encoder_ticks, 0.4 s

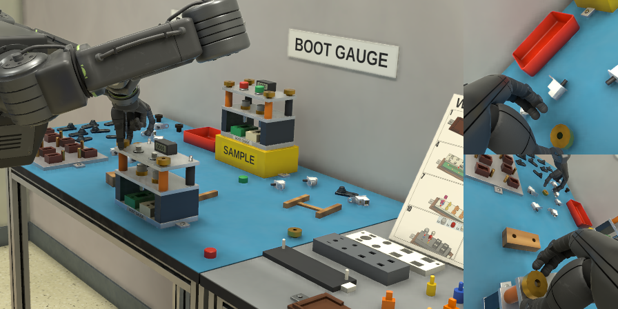R joints 112 27 -109 136 60 -53 72, 349 35 138, 0 0 -100, 63 78 0, 34, tips 12 16 104, 20 62 105, 6 63 105, -8 34 56, -18 33 50. L joints 102 66 -123 85 78 -34 30, 585 426 43, 0 0 -100, -100 -3 0, 42, tips 12 -12 104, 19 -66 105, 5 -67 105, -8 -34 55, -18 -33 50. Torso joints 653. Base. Camera -338 -1383 549, 54 80 -27, 83 -55 4
3321,2352,808,3599,2731,1449,2873,34,12,16,104,20,62,105,6,63,105,-8,34,56,-18,33,50,3203,2803,649,3015,2936,1666,2391,42,12,-12,104,19,-66,105,5,-67,105,-8,-34,55,-18,-33,50,653,0,0,2048

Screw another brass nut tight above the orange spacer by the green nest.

3346,2361,822,3597,2783,1463,2832,34,12,16,105,20,62,105,6,63,105,-8,34,56,-18,33,50,3203,2804,649,3016,2935,1665,2392,42,12,-12,104,19,-67,105,5,-67,105,-8,-34,55,-18,-33,49,653,0,0,2048
